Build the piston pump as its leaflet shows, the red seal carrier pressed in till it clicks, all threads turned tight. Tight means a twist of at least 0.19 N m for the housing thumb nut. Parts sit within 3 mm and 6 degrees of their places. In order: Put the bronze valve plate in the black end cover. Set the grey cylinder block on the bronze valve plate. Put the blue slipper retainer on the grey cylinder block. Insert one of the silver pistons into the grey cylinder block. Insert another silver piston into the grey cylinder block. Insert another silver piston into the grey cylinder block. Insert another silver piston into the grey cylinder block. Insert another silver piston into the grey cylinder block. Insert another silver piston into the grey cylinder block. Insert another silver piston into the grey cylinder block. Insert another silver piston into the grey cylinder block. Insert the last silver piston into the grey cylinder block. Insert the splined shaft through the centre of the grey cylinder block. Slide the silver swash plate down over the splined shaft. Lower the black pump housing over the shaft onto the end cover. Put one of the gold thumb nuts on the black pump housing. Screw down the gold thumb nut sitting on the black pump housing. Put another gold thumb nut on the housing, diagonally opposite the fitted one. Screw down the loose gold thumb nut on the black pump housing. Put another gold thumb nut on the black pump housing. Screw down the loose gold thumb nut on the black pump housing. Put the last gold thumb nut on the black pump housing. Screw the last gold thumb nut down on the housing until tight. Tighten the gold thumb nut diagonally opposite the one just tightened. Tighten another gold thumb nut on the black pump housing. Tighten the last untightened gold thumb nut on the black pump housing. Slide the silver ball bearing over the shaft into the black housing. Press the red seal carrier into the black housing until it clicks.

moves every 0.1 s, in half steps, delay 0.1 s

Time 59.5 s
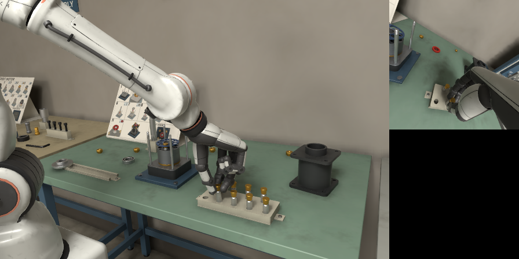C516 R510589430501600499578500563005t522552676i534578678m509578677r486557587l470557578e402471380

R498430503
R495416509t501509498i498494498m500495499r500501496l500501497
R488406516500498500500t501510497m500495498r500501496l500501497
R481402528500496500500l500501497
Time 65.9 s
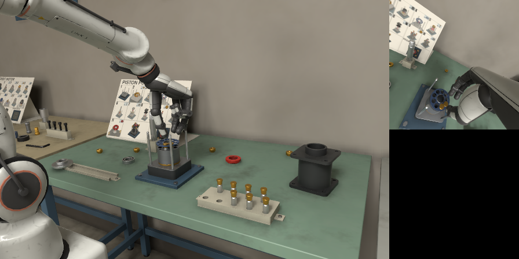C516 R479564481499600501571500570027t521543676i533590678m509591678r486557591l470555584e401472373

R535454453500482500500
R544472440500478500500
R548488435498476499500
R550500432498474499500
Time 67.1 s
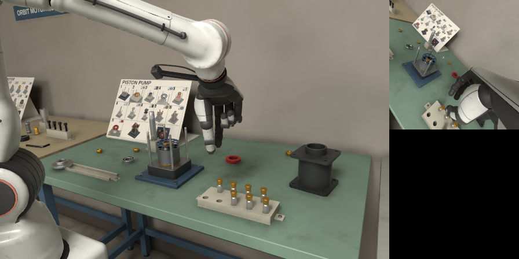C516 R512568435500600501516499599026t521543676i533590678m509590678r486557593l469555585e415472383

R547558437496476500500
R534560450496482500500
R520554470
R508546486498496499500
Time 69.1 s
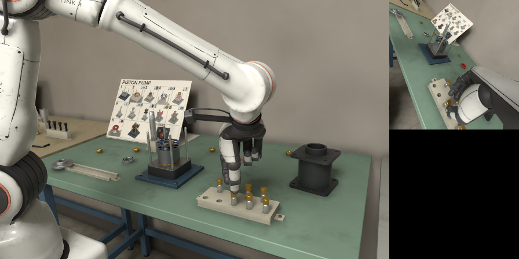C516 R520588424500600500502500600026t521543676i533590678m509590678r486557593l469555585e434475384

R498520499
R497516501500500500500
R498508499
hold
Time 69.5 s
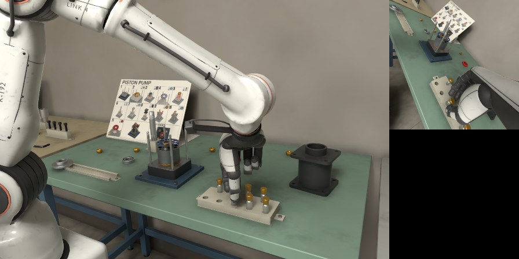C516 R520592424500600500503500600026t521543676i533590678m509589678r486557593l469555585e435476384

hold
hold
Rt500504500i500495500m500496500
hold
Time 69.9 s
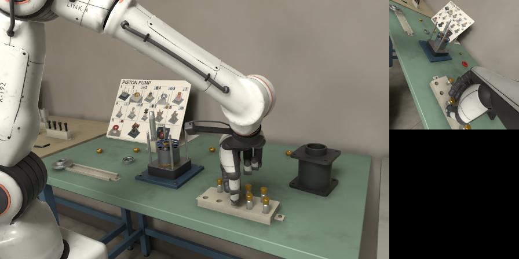C516 R520592424500600500503500600024t521543676i533590678m509589678r486557593l469555585e435476384

Rt500504500i500494500m500496500
Rt500504500i500494500m500496500
Rt500504500i500494500m500496500
Rt500504500i500494500m500495500
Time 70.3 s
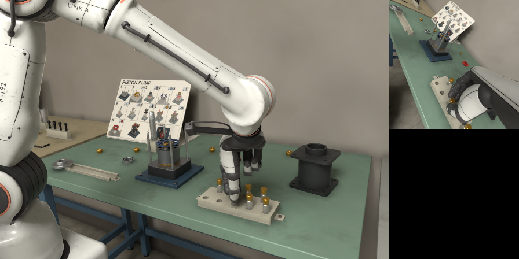C516 R520592424500600500503500600012t521549676i533581678m509583678r486557593l469555585e435476384

Rt500504500i500494500m500495500
Rt500499500i500494499m500501500
Rt500504499i500498499m500499499l501500499
Rt501510497i499497498m500497498r500500496l501501496
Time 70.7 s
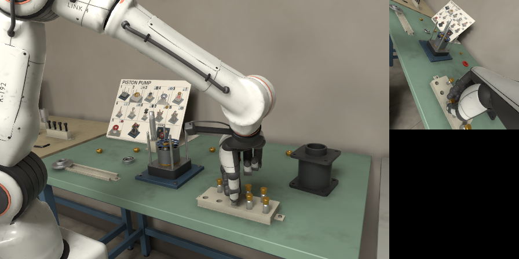C516 R520592424500600500503500600009t521549677i534576678m509582678r486557593l469555585e435476384

Ri499499499
Ri499498499r500500496l501501496
R497492501i499496499m499495498r500500496l501501497
R497480501r500500496l501501497
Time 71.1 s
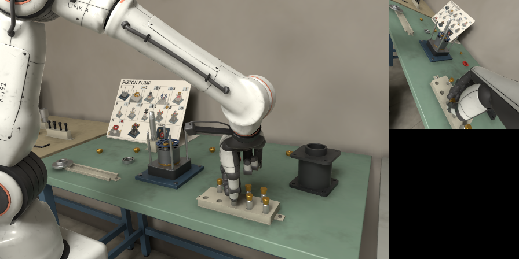C516 R520592424500600500503500600007t522552676i533577678m509582678r486557588l470557580e435476384

R500466500r500501496l500501497
R500456500r500501496l500501497
R494446506
R488434516500498500500t500508498i500497499r499501496l500501497
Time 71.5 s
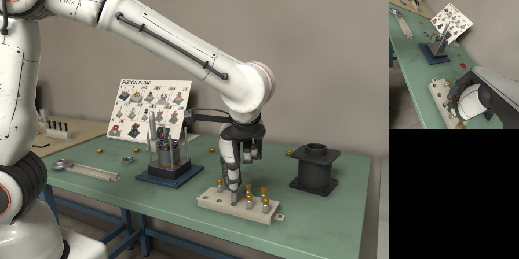C516 R519583424500600500503500600006t522552676i533576678m508581678r486558584l470558576e431474384

R478432533500494500500
R465438556499490502500t500509497m500495498r499501497l500501497
R453444572499486502500t500509497m500494498r500502498
R449452579502484501500t500510497i499496499
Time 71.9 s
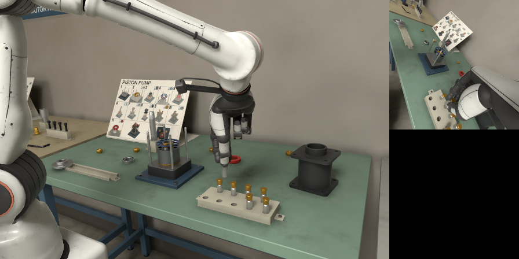C516 R512569435501600499496501600005t522553676i534576678m508581678r486559580l469559573e423472385

R446460584502484501500t500510497i498496498m500493497r500502499
R445466586502484501500t500511497i498495498m500492497
R444470588502484501500
R444472588503486502500i499496499
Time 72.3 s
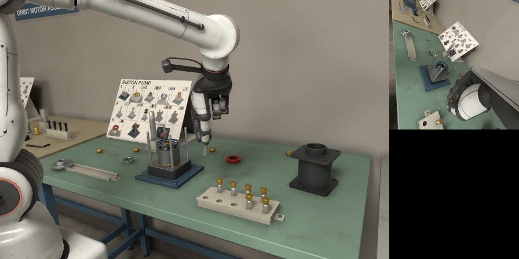C516 R501561454501600499484501599004t522552676i533576677m509581678r486561579l469560572e418472386

R442474587503486502500
R443478585503484502500
R445482586503486502500
R448488581502488501500
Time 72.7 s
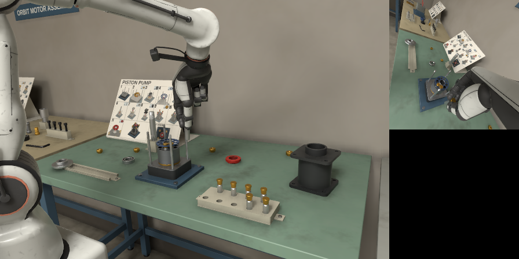C516 R489557473500600499473501596004t522553676i533576678m509581678r486561579l469560572e418472388

R458498568502492501500
R468508551503496502500
R478520533
R489526514504500500500
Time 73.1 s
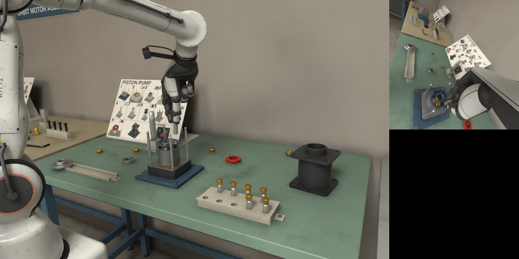C516 R481558485500600499469501595004t522553676i533576678m509581678r486561579l469560572e419472391

R498524503
R500512500
hold
hold
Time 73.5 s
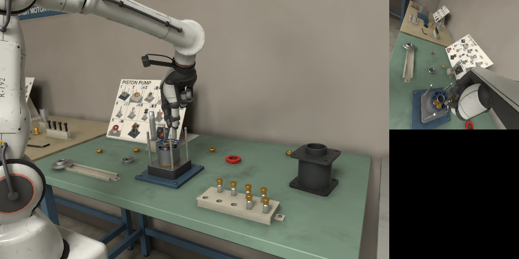C516 R481562486500600500469500595004t522553676i533576678m509581678r486561579l469560572e419473392

hold
hold
hold
R501498498
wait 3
R497500498496498495500
R493502496490498489500
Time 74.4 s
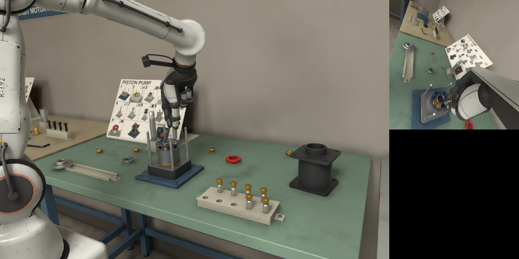C516 R481562486500600500469500595004t522553676i533576678m509581678r486561579l469560572e419473392

R492500498488500488500
R492500498490500489500t499511496m500492496
R497504498495498492500
R499508497
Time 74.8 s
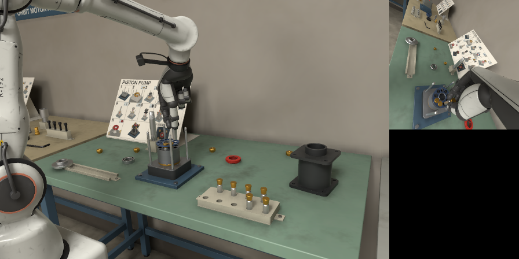C516 R480562485508599492468510594004t522552676i533576678m509581678r486561579l469560572e417472391

R499510497500500500500i500497499
R499512497
R498512499
R500512500
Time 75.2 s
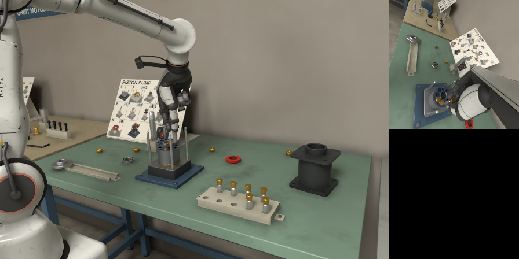C516 R480565485509599492468511594004t522552676i534575678m509581678r486561579l469560572e418472392

R501514498
R499516497
R498516499
R498516499
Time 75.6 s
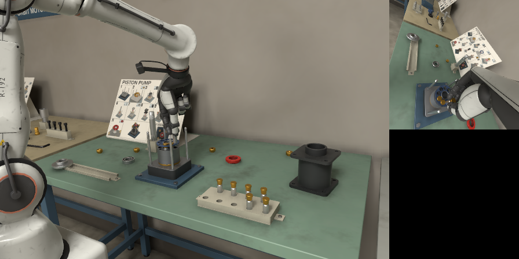C516 R480569485509599492468511594004t522552676i534575678m509581678r486561579l469560572e419472392

R501514498
R501512498
R499510497
R498508499
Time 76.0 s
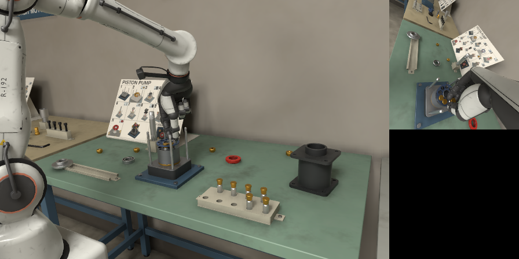C516 R480572485509599492468511594004t522552676i534575678m509581678r486561579l469560572e419473393

hold
hold
hold
R499500497t500506498i499499499m499496498
Rt500501500i500499500m500499500
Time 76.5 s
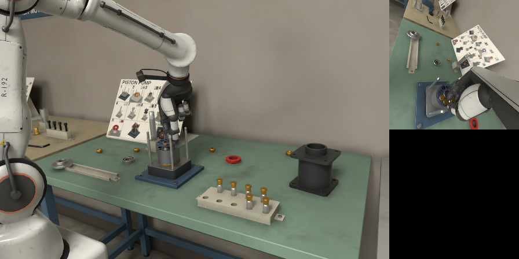C516 R480573485509599492468510594004t522552676i534575678m509581678r486561579l469560572e419473393

Rt500499500i500501500m500501500
Rt500498500i500502500m501502500
Rt500498500i500503500m500502500
Rt500498500i500503500m500503500
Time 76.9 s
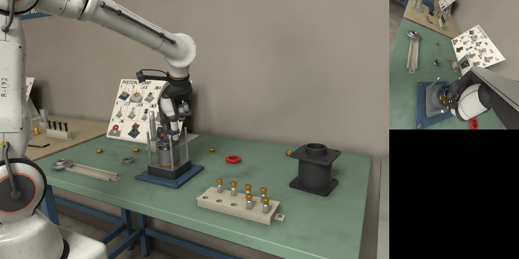C516 R480573485509599492468510594009t522550676i534577678m510583678r486561579l469560572e419473393

Rt500492500i500513500m500508500r500498505l501498504
Ri500511500l500498504
Rt500495500m500504500r500496506l501497508
Rr500499507l500499505
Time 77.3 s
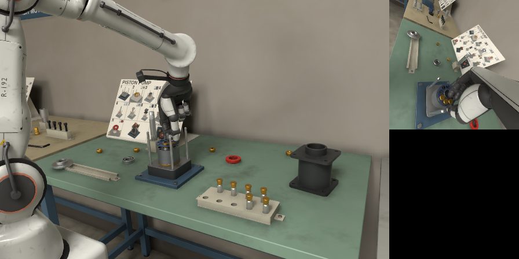C516 R480573485509599492468510594026t521543676i534589678m510591678r486559584l469557576e419473393

R501490498l500500505
R501476498r500500506l500500502
R505464491r500500503l501500502
R515462479500502500500r500500503l501500502
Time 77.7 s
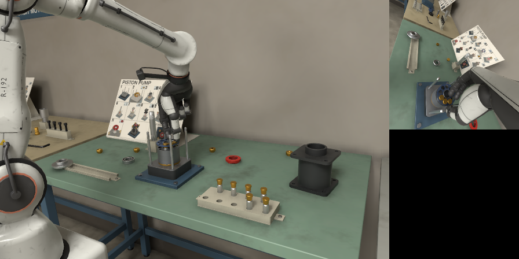C516 R480570485509599492468510594026t521542676i534590678m509591678r486557591l469557582e418472392

R529472459502504501500r500500502l501500502
R546484439502508501500l500499502
R556496424501510503500
R561506416502512504500
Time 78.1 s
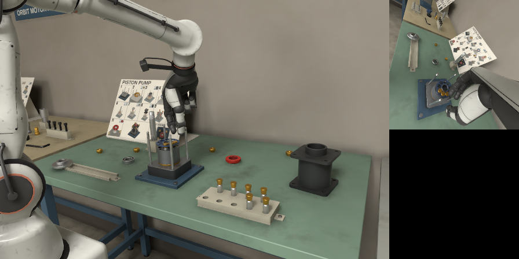C516 R488565475508599493472509596026t521542676i534590678m509591678r486557594l469556584e417472389

R565512410502514504500l501500500
R563514412501516503500
R566518411501516503500
R565520413501514503500
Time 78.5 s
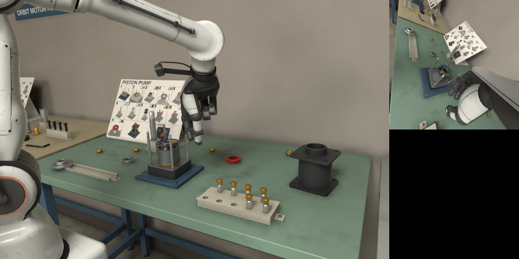C516 R501567456505600496482505598026t521542676i534590678m509591678r486557594l470556584e420472387

R566518411501514503500
R564518412501514503500
R563520412502514501500
R562526414502514501500
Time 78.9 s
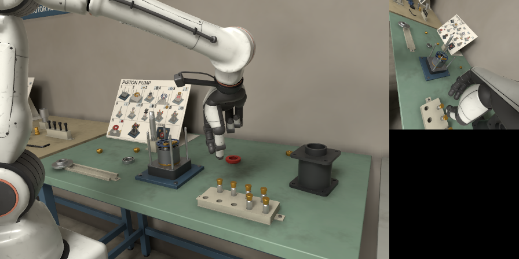C516 R516571437502600499493501600026t521542676i534590678m509591678r486557594l470556584e428474385

R558532421501514503500
R550536432499510502500
R537538450498504499500
R519540472
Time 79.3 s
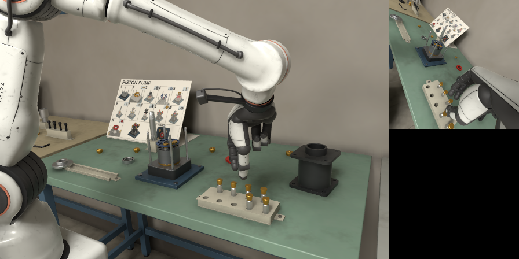C516 R527578420499600501501499600026t521542676i534590678m509591678r486557594l470556584e438476383

R507532488
R502516497
hold
hold
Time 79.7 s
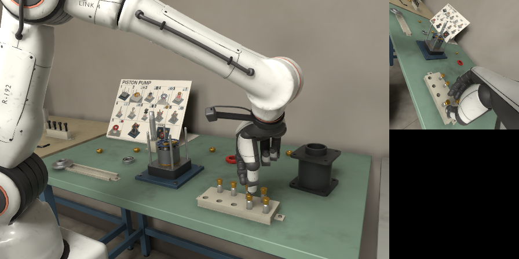C516 R529584418500600500501500600026t521542676i534590678m509591678r486557594l470556584e440477383

R497498501500502500500
hold
R497506501
R497522501
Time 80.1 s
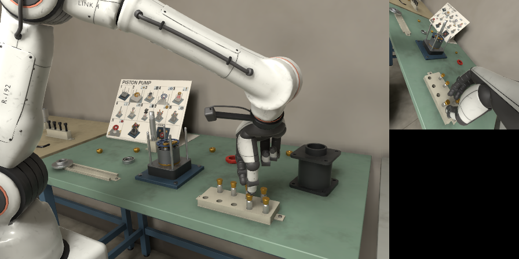C516 R529584418500600500502500600026t521542676i534590678m509591678r486557594l470556584e440477383

R497530501
R497528501
R496522502501502498500
R496518502
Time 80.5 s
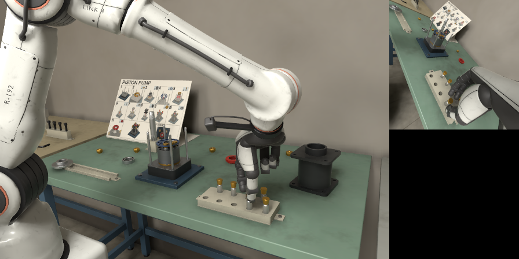C516 R529590418500600500502500600026t521542676i534590678m509591678r486557594l470556584e442478383

R497512501
hold
R498504499
Rm499500500
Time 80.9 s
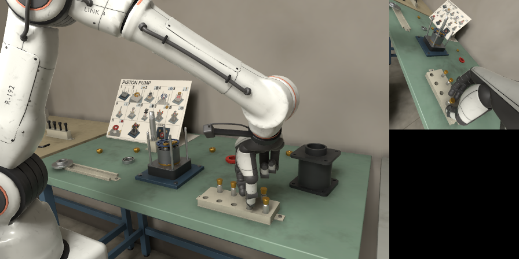C516 R529592418501600501503499600026t521542676i534590678m509590678r486557594l470556584e442478383

hold
Rt500504500i500495500m500495500
Rm500496500
Ri500495500m500496500
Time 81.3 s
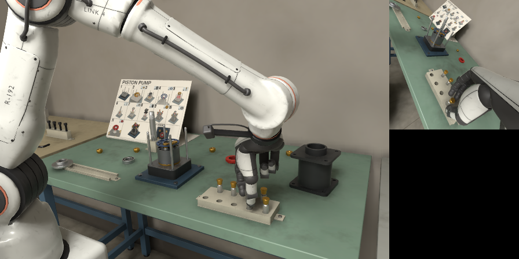C516 R529592418501600501503499600021t522544676i534587678m509587677r486557594l470556584e442478383

Rt500503500i500495500m500496500
Rt500503500i500495500m500496500
Rt500503500i500495500m500496500
Rt500504500i500495500m500496500
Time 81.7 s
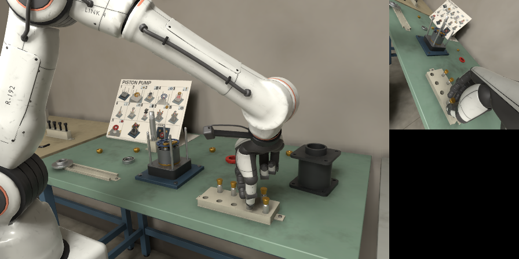C516 R529592418501600501503499600012t522548676i534581678m509582678r486557594l470556584e443478383

Ri500495500m500496500
Rt499499500i499494500m501500500
Rt500503499i499498499m500499499
Rt500508497i499498498m500497498r500500497l500500498
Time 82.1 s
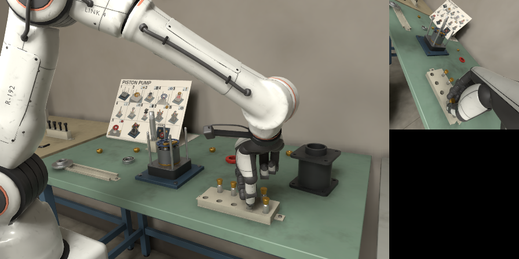C516 R529592418501600500503500600008t521548677i534576679m509580678r486557594l470556584e443478383

Rt502512497i499498498m499495498r500500496l501500496
R499492502t501509498m500497499r500500496
R497480501m500496499r500500496l501501496
R498466499t500506498i499496499m500496498r500500496l501501496
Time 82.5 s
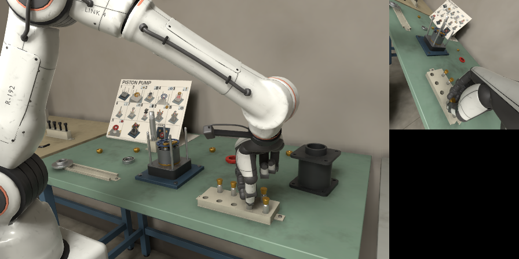C516 R529592418500600500503500600005t522552676i534577678m509580678r486557590l470556581e442478383

R498454499t500507498i499495499m500495498r500500496
R494446506r500501496l500501497
R488438516t500508498r499501496l500501497
R475436534t500509498m499495498r499501496l500501497
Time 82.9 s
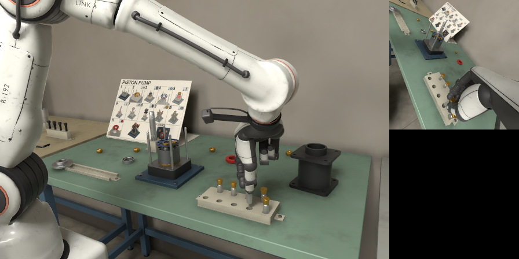C516 R528581419501600501503499600005t522551676i534577678m509579678r487557585l470557576e436476383

R459438557r499501497l500501497
R449446574t500510497r500501497l500501498
R443456580t500511497i499495498m500494498r500502498
R442464582l500501499
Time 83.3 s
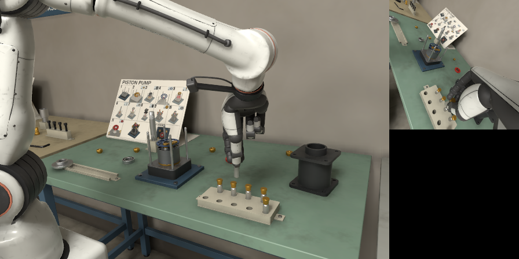C516 R519569433501600500503500600004t522552676i534576678m508579678r486558581l469559573e424473385

R442468582t500511497i498494498m500493497r499502499
R440472586r499502499
R440474586
R440476586
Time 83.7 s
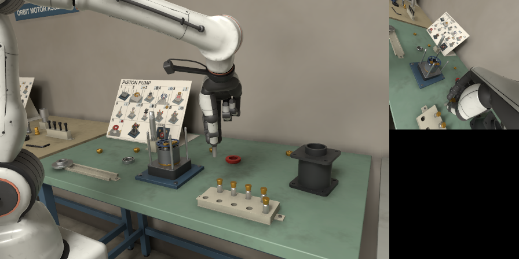C516 R507562451501600499503501600004t522552676i533576678m509579678r485560579l469560572e416472385

R439476587504500500500
R441478584
R440478586
R441484584
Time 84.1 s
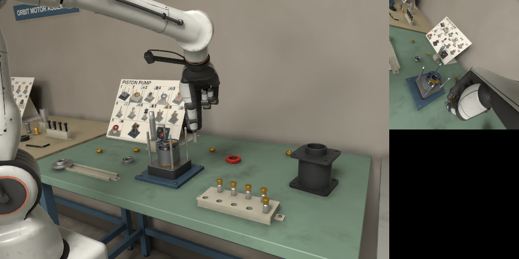C516 R494558470501600500503500600004t522552676i533576678m509579678r485561579l469560572e411471384

R446490580
R454500566
R464510549
R476520532
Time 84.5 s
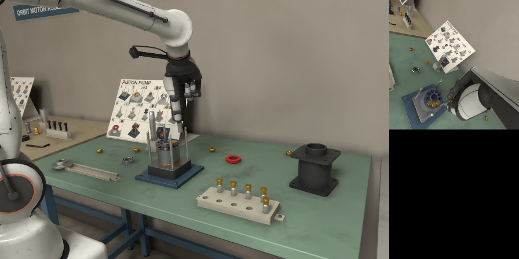C516 R483557486501600500503500600004t522552676i533576678m509579678r485561579l469560572e412471386

R490528517
R497526505
R501512498
hold
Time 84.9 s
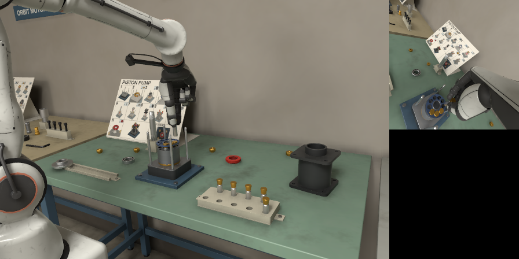C516 R480562490501600500503500600004t522552676i533576678m509579678r485561579l469560572e413471387

hold
hold
R498502499496498500500
R498504499489498498500
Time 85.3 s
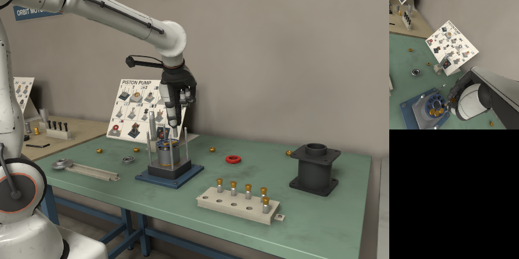C516 R481562490501600500503500600004t522552676i533576678m509579678r485561579l469560572e413472387

R498508499491500499500
R498510499
R498510499
R500510500
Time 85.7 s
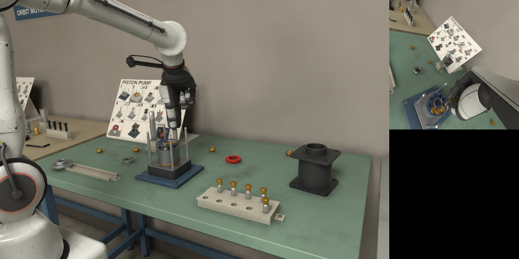C516 R480564490501600495503505600004t522552676i533576678m509579678r485561579l469560572e414472388

R501510498
R499510497
R498514499
R498516499
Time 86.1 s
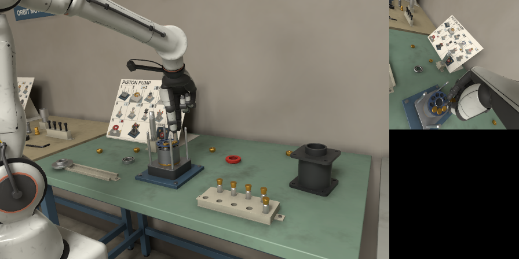C516 R480567490501600496502504600004t522552676i533576678m509579678r485561579l469560572e415472389

R501518498
R501516498t499511496i499495498
R498516499
R498514499
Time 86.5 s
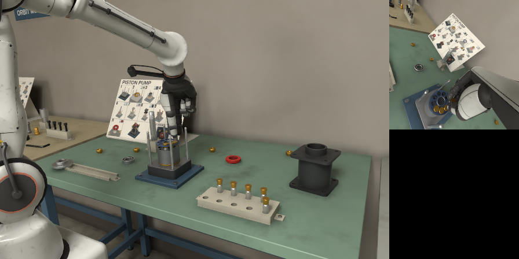C516 R480571490501600496503504600004t522552676i534576678m509579678r485561579l469560572e416472390

R501512498
R501508498
hold
hold
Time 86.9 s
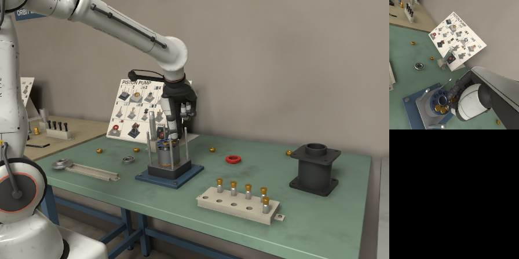C516 R480573490501600496502504600004t521552676i534576678m509579678r485561579l469560572e416472391

R498500499t500508498i499497499m500494498
Rt500503499i500499499m500498499
Rt500499500i500501500m500501500
Rt500499500i500501500m500501500
